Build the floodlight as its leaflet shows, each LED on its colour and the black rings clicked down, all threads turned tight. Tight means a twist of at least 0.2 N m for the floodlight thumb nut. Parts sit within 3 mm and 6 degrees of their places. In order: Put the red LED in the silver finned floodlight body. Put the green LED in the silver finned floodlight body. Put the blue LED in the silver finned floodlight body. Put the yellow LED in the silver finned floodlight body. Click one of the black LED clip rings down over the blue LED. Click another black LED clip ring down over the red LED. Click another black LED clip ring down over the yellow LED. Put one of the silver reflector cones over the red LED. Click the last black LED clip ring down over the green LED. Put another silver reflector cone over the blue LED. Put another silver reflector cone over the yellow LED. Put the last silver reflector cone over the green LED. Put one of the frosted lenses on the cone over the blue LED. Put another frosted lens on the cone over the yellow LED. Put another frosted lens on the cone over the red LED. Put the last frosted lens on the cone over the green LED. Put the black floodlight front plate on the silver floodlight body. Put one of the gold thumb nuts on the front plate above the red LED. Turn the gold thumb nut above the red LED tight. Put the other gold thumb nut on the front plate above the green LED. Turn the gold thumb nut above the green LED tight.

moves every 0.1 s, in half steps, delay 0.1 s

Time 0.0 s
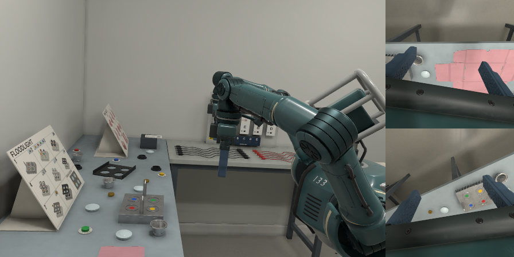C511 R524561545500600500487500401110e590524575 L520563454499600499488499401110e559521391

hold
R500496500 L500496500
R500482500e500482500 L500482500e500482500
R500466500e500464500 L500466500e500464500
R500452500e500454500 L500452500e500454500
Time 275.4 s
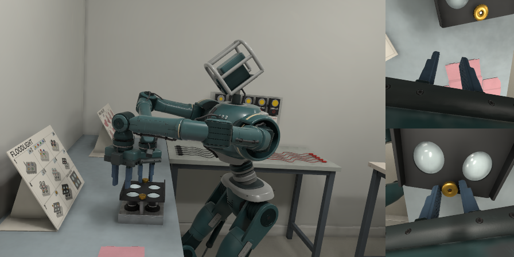C511 R457614549500600500416500446032e445542621 L445599494500600500594500466036e517542473

R500500500500390500500
R500500500500390500500
R500500500500392500500
R500500500500392500500
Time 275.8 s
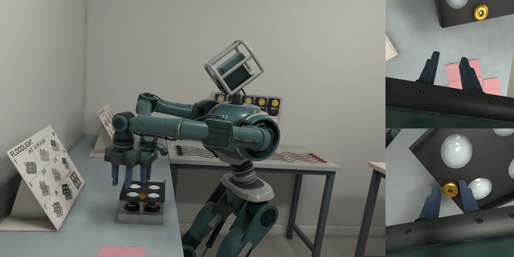C511 R457614549500600500478500402032e444544621 L445599494500600500594500466036e517542473

R500502500500390500500e499506502
R500500500497390501500
R500500500497390501500
R500500500499390502500
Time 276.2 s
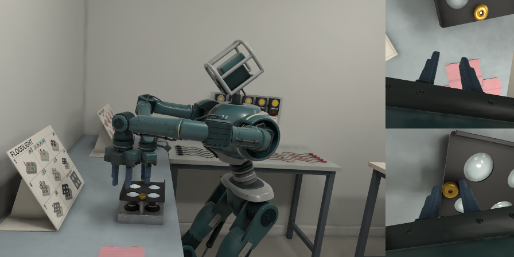C511 R457614549500600500553500415032e444546621 L445599494500600500594500466036e517542473

R500500500500394500500
R500500500500426500500
R497500501500468500500
hold
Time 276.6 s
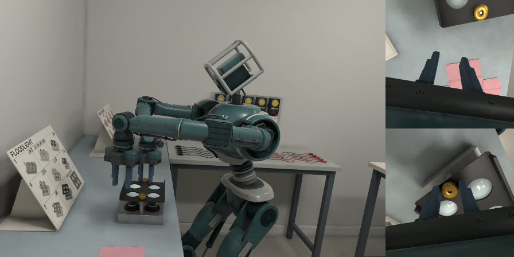C511 R457614549500600500595500469032e444548622 L445599494500600500594500466036e517542473

R500500500500500500489
hold
hold
hold
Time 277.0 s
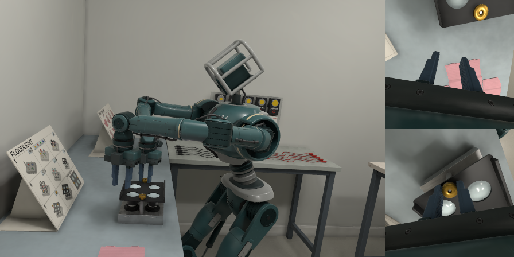C511 R457614549500600500596500473024e444548622 L445599494500600500594500466036e517542473

R500500500500504500500
R500500500502536501496e501492498
R500500500502578501500
R499500502500602500500
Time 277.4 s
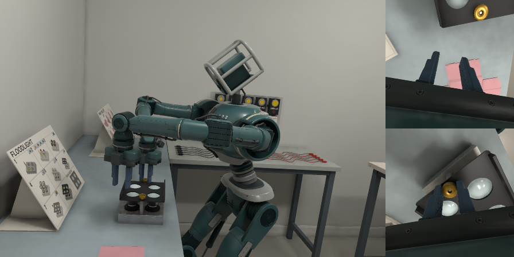C511 R457614549500600500590500456024e444548621 L445599494500600500594500466036e517542473

R499500502500608500500e502486501
R497500501501610498500
R497500501501610498500
R497500501503610499500
